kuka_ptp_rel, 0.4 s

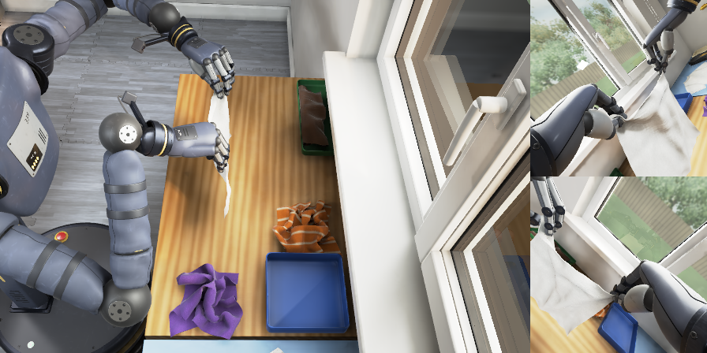R joints 66 20 -39 125 34 -104 44, 518 -43 1062, 36 12 -93, 88 29 38, 0, tips 13 47 123, 21 51 126, 2 49 126, -13 47 122, -28 49 110. L joints 71 72 -58 127 75 -29 19, 515 149 1060, 46 -46 -76, -55 53 -65, 0, tips 12 -47 121, 22 -51 125, 5 -55 126, -12 -44 120, -28 -49 110. Torso joints 589. Base. Camera 577 -668 1846, 4 59 -80, 100 0 5

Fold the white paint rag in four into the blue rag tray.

; hold
